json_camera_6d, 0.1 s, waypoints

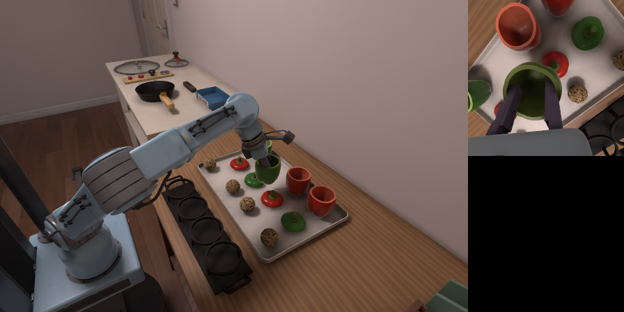R 100 31 733, 44 74 51, -7 59 -80, 37. Camera 587, 0 -81 -59
{"arm": {"position": [0.100, 0.031, 0.733], "rotation": [0.893, -0.322, -0.314, -0.069, 0.592, -0.803], "gripper": 0.037}}

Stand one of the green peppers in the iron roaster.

{"arm": {"position": [0.082, 0.050, 0.712], "rotation": [0.893, -0.305, -0.332, -0.094, 0.594, -0.799], "gripper": 0.040}}
